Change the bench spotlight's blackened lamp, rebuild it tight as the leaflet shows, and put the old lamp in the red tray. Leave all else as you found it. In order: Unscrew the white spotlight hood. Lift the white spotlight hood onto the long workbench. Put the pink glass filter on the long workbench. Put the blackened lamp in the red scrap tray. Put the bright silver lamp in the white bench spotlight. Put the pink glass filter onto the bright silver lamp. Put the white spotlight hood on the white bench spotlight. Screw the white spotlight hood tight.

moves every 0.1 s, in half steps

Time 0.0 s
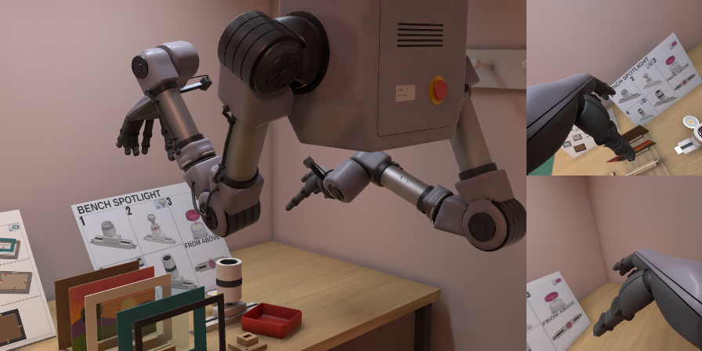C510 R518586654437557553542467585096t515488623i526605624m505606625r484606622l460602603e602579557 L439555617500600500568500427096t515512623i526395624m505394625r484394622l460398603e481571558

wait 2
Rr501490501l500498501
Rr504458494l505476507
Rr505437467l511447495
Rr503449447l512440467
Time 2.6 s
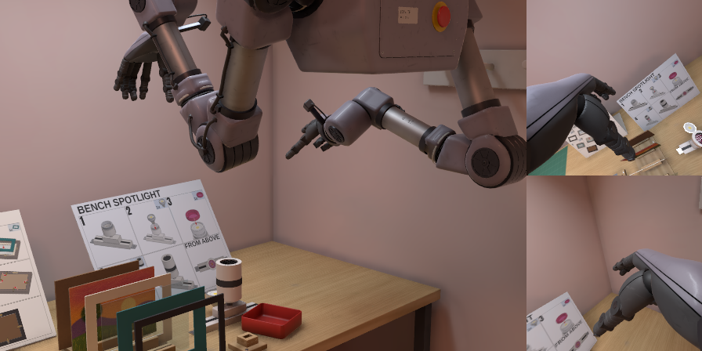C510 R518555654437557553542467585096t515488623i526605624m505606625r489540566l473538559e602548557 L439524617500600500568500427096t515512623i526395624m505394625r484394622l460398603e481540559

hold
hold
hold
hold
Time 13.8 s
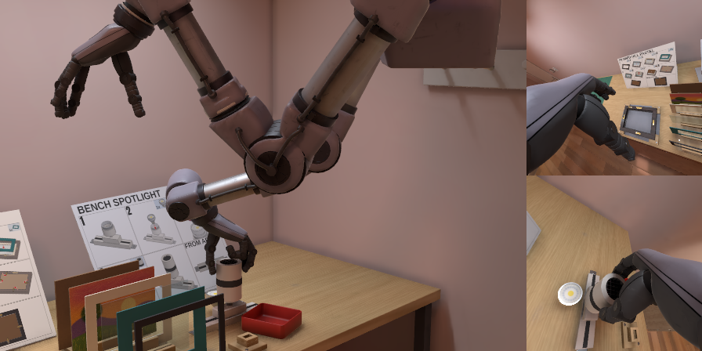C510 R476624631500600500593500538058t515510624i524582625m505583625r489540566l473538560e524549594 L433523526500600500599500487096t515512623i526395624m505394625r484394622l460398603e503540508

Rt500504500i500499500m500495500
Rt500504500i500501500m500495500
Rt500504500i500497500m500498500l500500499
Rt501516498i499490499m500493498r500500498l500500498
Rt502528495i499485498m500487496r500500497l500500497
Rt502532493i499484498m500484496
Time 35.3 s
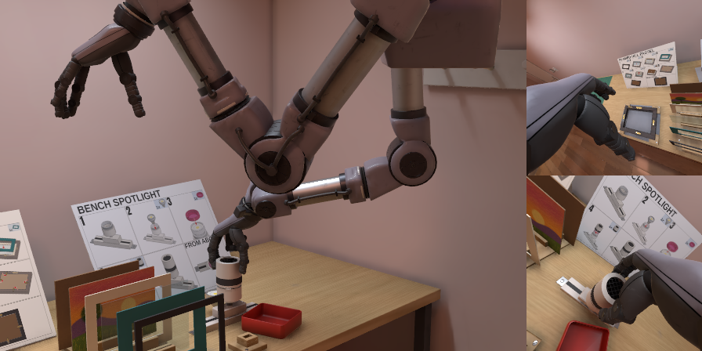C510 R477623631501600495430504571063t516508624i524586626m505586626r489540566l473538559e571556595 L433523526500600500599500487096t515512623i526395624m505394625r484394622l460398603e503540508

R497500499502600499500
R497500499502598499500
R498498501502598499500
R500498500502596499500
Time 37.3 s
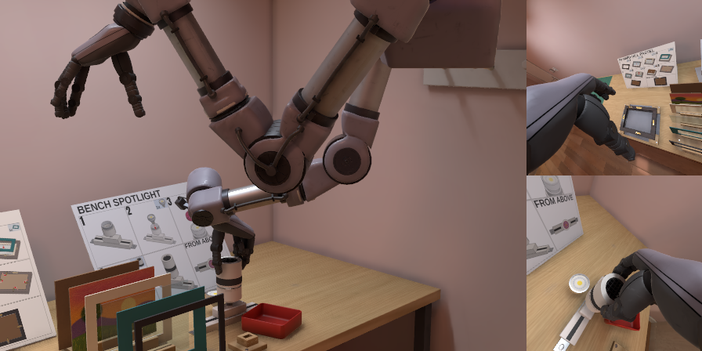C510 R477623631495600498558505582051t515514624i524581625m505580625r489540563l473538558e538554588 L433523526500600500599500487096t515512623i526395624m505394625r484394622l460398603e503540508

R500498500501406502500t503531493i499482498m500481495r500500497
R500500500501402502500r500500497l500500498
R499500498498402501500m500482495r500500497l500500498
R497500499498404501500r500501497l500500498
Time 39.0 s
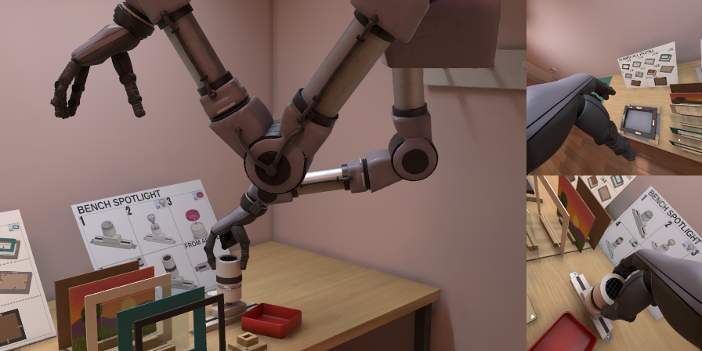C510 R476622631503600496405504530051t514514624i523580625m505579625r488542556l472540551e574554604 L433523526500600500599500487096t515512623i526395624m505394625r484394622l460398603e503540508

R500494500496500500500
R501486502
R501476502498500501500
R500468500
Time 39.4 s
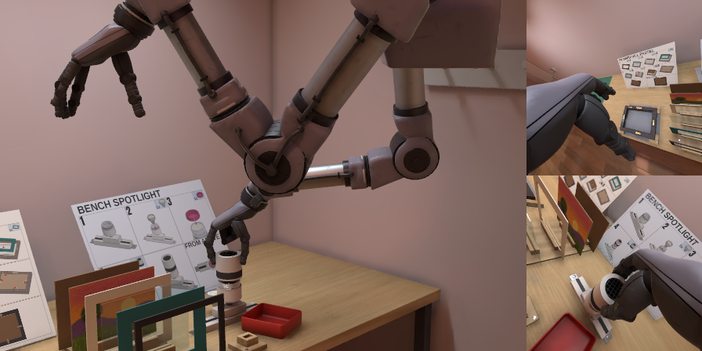C510 R476618631503600494405504530051t514514624i523580625m505579625r488542556l472540551e575554605 L433523526500600500599500487096t515512623i526395624m505394625r484394622l460398603e503540508

R500464500
R500462500
R500462500
R502462504
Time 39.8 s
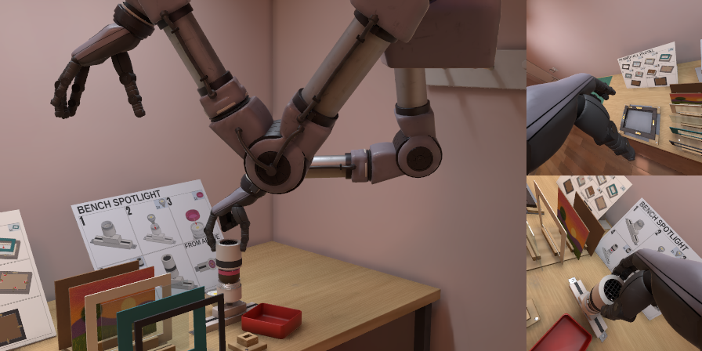C510 R477610631503600494405504530050t514514624i523580625m505579625r488542556l472540551e577553607 L433523526500600500599500487096t515512623i526395624m505394625r484394622l460398603e503540508

R517466512500496500500
R536474523500492500500
R560500535499490498500
R576526545497488499500
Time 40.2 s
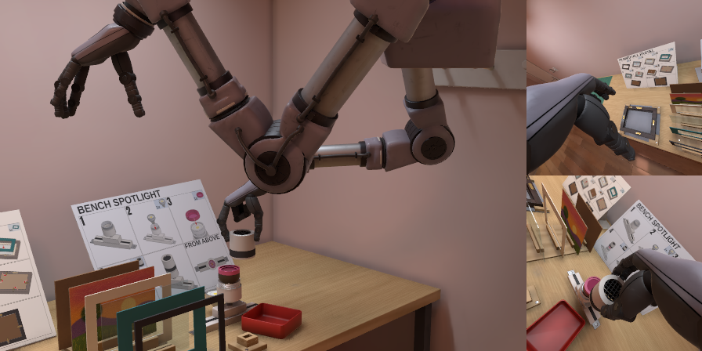C510 R486607637504600494403505524050t515514624i523580625m505579625r488542556l472540551e585548617 L433523526500600500599500487096t515512623i526395624m505394625r484394622l460398603e503540507

R581546547498486501500
R575556544500486500500
R568566540500488500500
R563572538500488500500t504532492m500484496r500501500l500501500
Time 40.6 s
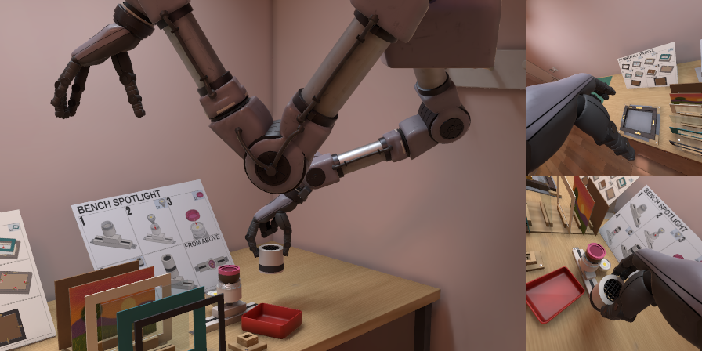C510 R503621647504600494401505514050t515514624i523580625m505579625r488542556l472540551e596538629 L433523526500600500599500487096t515512623i526395624m505394625r484394622l460398603e503540507

R555580531500488500500
R544586525500488500500
R528584517500488500500
R516576510500490500500
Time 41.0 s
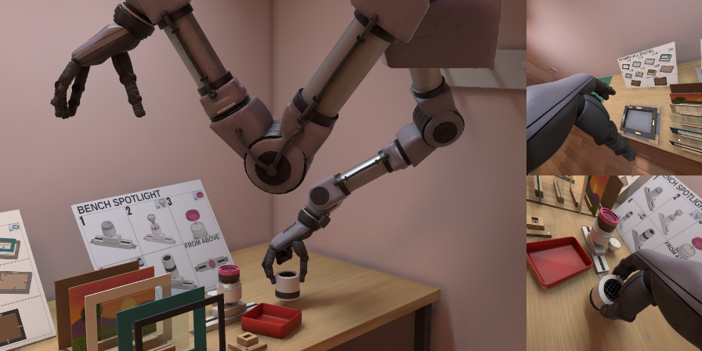C510 R511639652504600494400505505050t515514624i523580625m505579625r488543556l472540551e593540628 L433523526500600500599500487096t515512623i526395624m505394625r484394622l460398603e503540508

R506552504500494500500
R502530499
R500514500
R500508500t502524495i499487498m500488497
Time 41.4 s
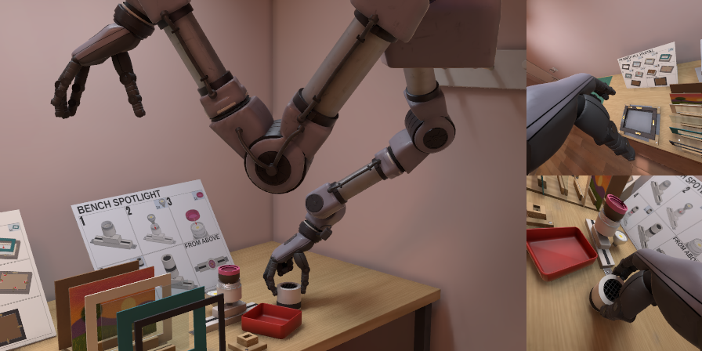C510 R512645652504600494400504503050t516513624i523579625m505578625r488543556l472540551e588543627 L433523526500600500599500487096t515512623i526395624m505394625r484394622l460398603e503540508

R502508499502498499500t500509500i500496500m500496500
Rt500501500i500501500m500501500
R503506501500498500500t500501500i500502500m500502500
Rt500501500i500502500m500502500
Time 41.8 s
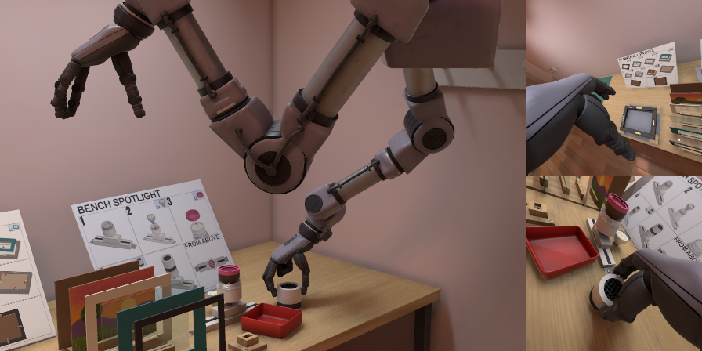C510 R512646652504600494400504502055t516511624i524581625m505580625r488543556l472540551e587543627 L433523526500600500599500487096t515512623i526395624m505394625r484394622l460398603e503540508

Rt500501500i500501500m500501500
Rt500498500i500503500m500503500
Rt499494500i501507500m500507500r500499503l500499502
Rr500498506l500499504
R500492500t500499500i500502500m500502500r500497507l500499504
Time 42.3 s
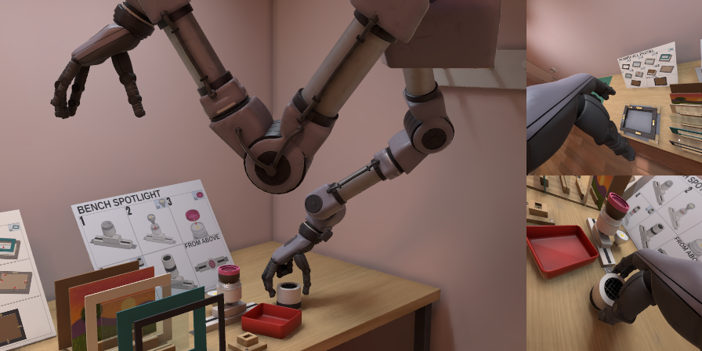C510 R512646652504600494400504502067t515506624i524588625m505587625r488541560l472539554e587543627 L433523526500600500599500487096t515512623i526395624m505394625r484394622l460398603e503540508

R500462500t500500499i500501500m500501500r500498506l500499505
R499432498t500502500i500498500m500498500r500499505l500498505
R487412491503500501500t500502500i500499500m500499500
R471408481t500507500i500496500m500497500r500500501l500499501
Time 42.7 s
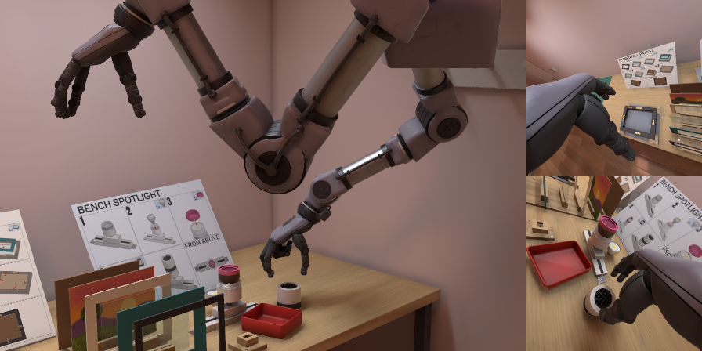C510 R510630651504600496400504502063t515508624i524587625m505585625r489540566l473538559e595538630 L433523526500600500599500487096t515512623i526395624m505394625r484394622l460398603e503540507

R449418469502502504500t500502500i500498500m500499500l500500501
R434432461502502504500t500502500m500499500
R423448451504500503500t500498500i500499500
R417460449504500503500
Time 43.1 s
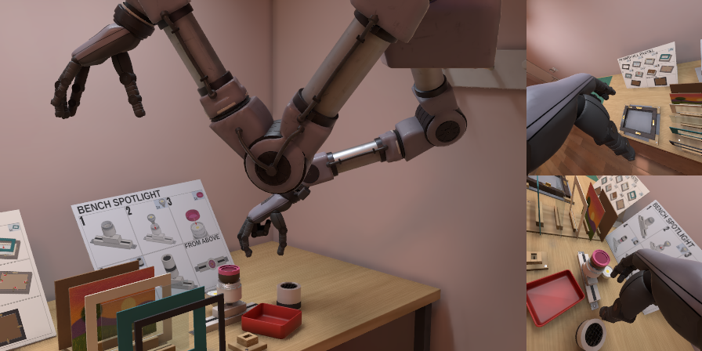C510 R495617642502600498400502502059t515510624i524585625m505584625r489540566l473538560e594539628 L433523526500600500599500487096t515512623i526395624m505394625r484394622l460398603e503540508

R415476448
R416490450503500501500
R427506455504500503500
R453518467
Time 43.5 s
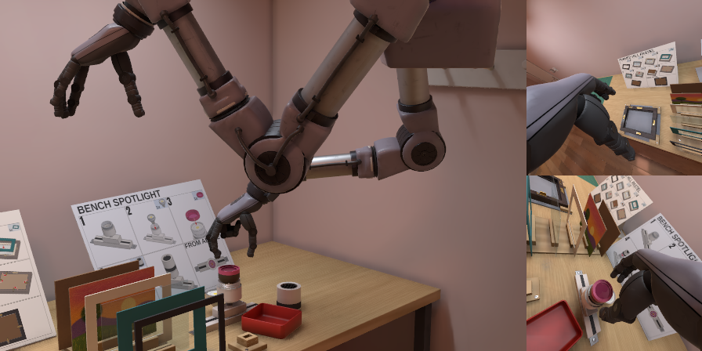C510 R478616632501600500400501503060t515510624i524584625m505584625r489540566l473538560e580551613 L433523526500600500599500487096t515512623i526395624m505394625r484394622l460398603e503540508

R478514486
hold
R501500502
hold
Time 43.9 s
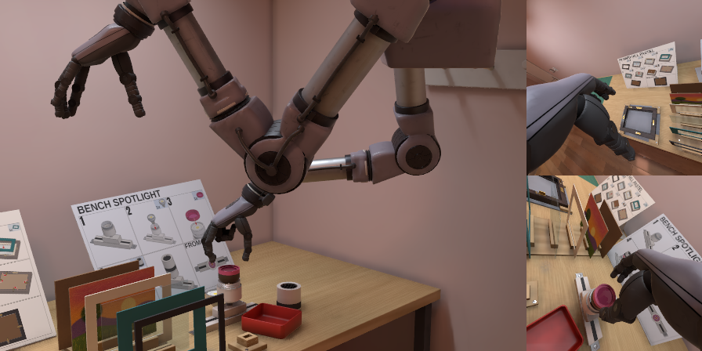C510 R477617631501600500400501503060t515510624i524584625m505584625r489540566l473538560e577552610 L433523526500600500599500487096t515512623i526395624m505394625r484394622l460398603e503540508

R500504500
R501528502
R501544502501500502500
R503530501
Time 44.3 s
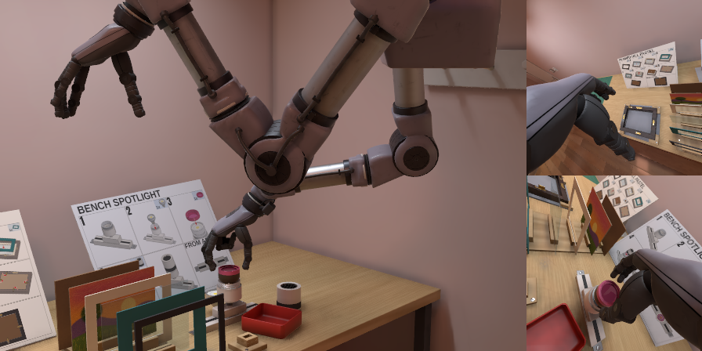C510 R477623631500600500400500503060t515510624i524584625m505584625r489540566l473538560e575553609 L433523526500600500599500487096t515512623i526395624m505394625r484394622l460398603e503540508

R502510499
hold
Rt500503500i500498500m500498500
Rt500506500i500495500m500495500
hold
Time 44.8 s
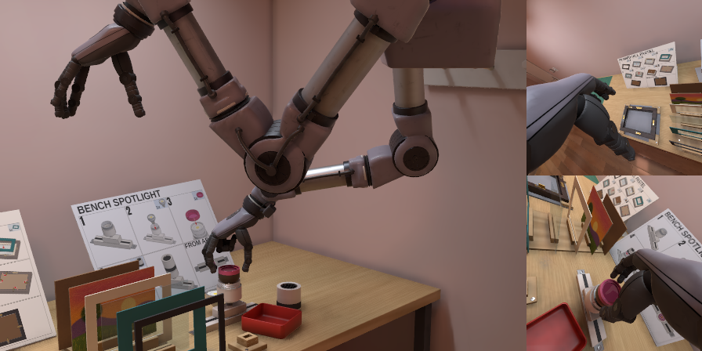C510 R477623631500600500400500503055t515512624i524582625m505582625r489540566l473538560e575553609 L433523526500600500599500487096t515512623i526395624m505394625r484394622l460398603e503540508

Rt500505500i500495500m500495500
Rt500504500i500495500m500495500
Ri500495500m500495500
Rt500499500i500499500m500499500
Rt500505500i500498500m500498500l500500499
Rt501511499i500496500m500496499r500500497l500500497
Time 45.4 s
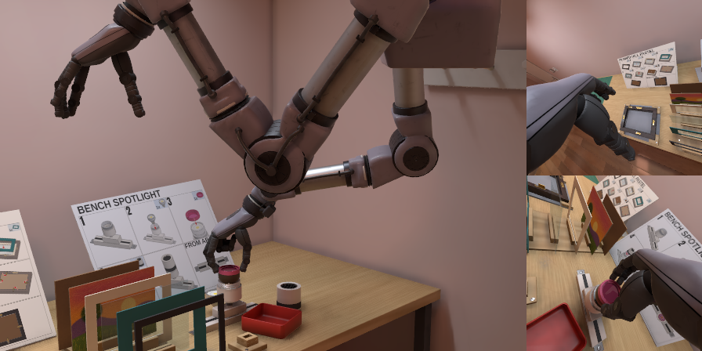C510 R477623631500600500400500503046t515516624i523577626m505577626r489540566l473538559e575553609 L433523526500600500599500487096t515512623i526395624m505394625r484394622l460398603e503540508

Rt501513498i500494499m500494498
Rr500500497l500500497
Rt501513498i499492499m500492498r500500497l500500498
Rl500500498
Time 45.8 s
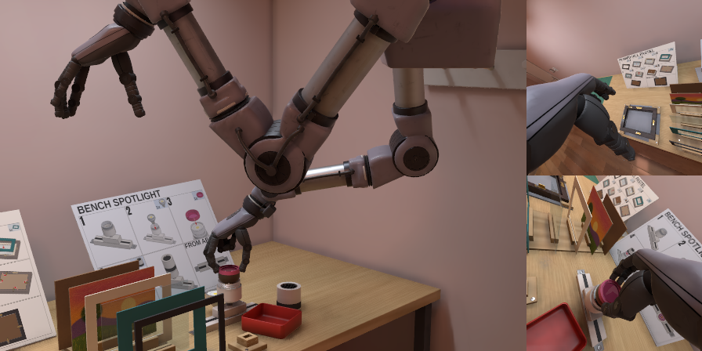C510 R477623631500600500400500503044t515518624i523577625m505576625r489540561l473538556e575553609 L433523526500600500599500487096t515512623i526395624m505394625r484394622l460398603e503540508

Rr500500497l500500498
Rr500501497l500500498
R501496502
R501484502t500513498r500501498l500501498
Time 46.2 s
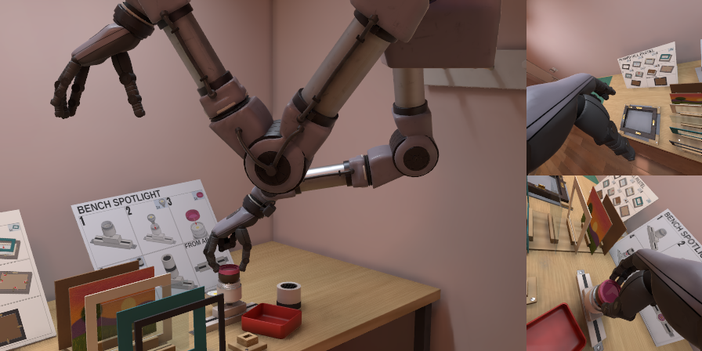C510 R477622631500600500400500503044t515518624i523576626m505576625r488541558l473538554e575553609 L433523526500600500599500487096t515512623i526395624m505394625r484394622l460398603e503540508

R504472507
R510470531r500501498l500501498
R519478557
R527502583
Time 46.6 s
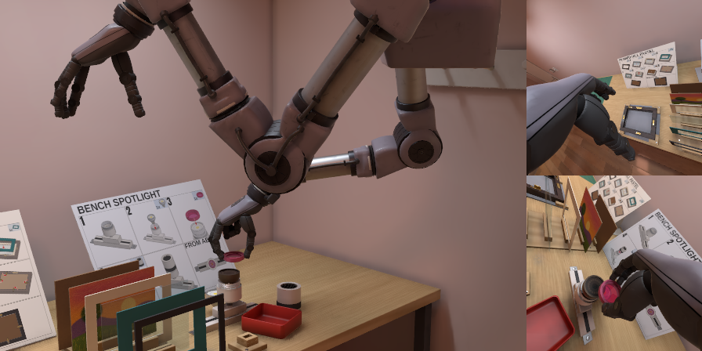C510 R480617640500600500400500503044t514518624i523576626m505576625r488542556l473539552e579550617 L433523526500600500599500487096t515512623i526395624m505394625r484394622l460398603e503540507

R530530590498502501500t502513498r500501499l500501499
R530554588
R527572578
R519584557
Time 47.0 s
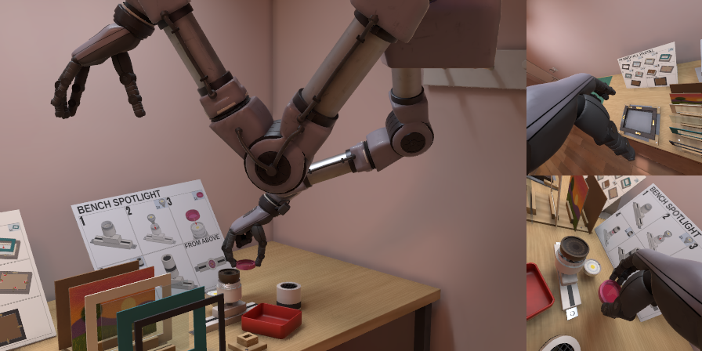C510 R486631658499600499400499503044t515518624i523576626m505576625r488543555l472540551e577545629 L433523526500600500599500487096t515512623i526395624m505394625r484394622l460398603e503540508

R513594540503500501500
R507594523
R503584512
R503556505
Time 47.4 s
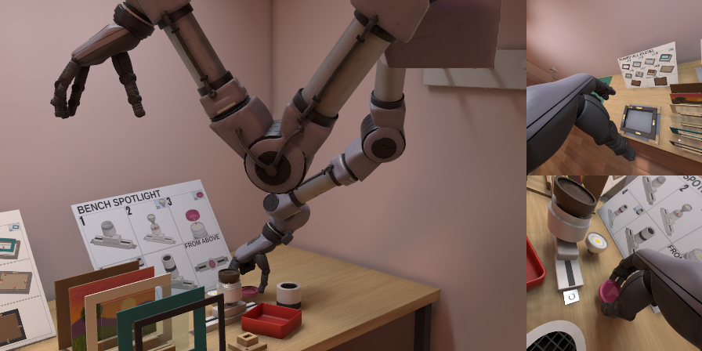C510 R487649663499600500400499504044t515518624i523576626m505576625r488543555l472540551e562548627 L433523526500600500599500487096t515512623i526395624m505394625r484394622l460398603e503540508

R503530501
R503514501
R502508499t500510499i500495499m500495499
Rt500503500i500499500m500499500
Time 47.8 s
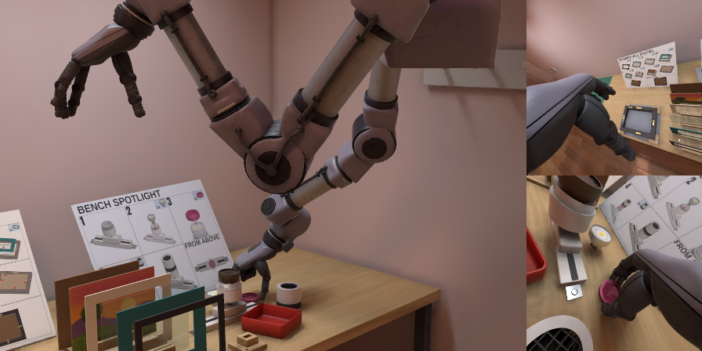C510 R488652663499600500400499503044t515517624i523576625m505576625r488543555l472540551e557548627 L433523526500600500599500487096t515512623i526395624m505394625r484394622l460398603e503540508

R498500501500498500500t500499500i500501500m500501500
hold
R500500500i500501500m500501500
Rt500499500i500501500m500501500
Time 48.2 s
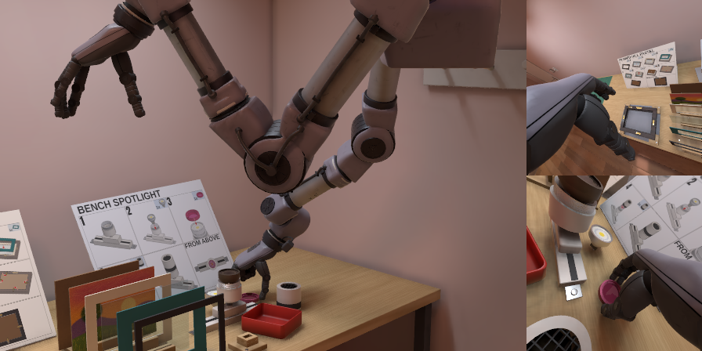C510 R488652663499600500400499502047t515516624i523578626m505578625r488543555l472540551e557548627 L433523526500600500599500487096t515512623i526395624m505394625r484394622l460398603e503540508

Rt500497500i500504500m500504500
Rt500495500i500504500m500504500r500499503l500499503
Rt500497500r500497506l501498505
R500494500m500501500r500497507l501498505
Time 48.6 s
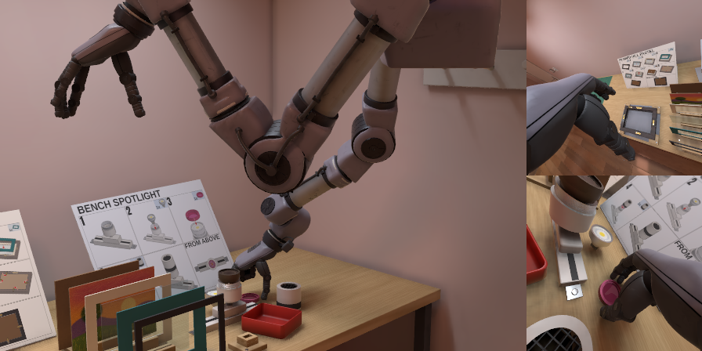C510 R488652663499600500400499503055t515512624i524582626m505582625r489541560l473538554e557548627 L433523526500600500599500487096t515512623i526395624m505394625r484394622l460398603e503540508

R500476500t500499500i500501500m500501500r500499506l500499505
R500454500500498500500t500498500i500502500m500502500r500500505l500500504
R499428494500492500500t500498500i500502500
R495408485500486500500i500502500m500502500
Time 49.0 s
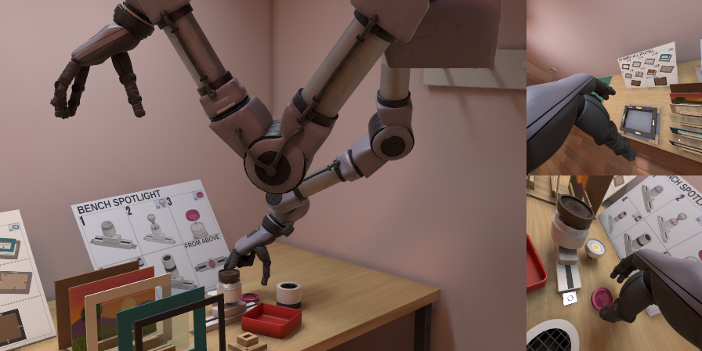C510 R487640662499600501400499499058t515510624i524583626m505583625r489540566l473538559e567547628 L433523526500600500599500487096t515512623i526395624m505394625r484394622l460398603e503540507

R490400469499484498500
R484408454499484498500
R478422437500482500500
R473438422498482501500
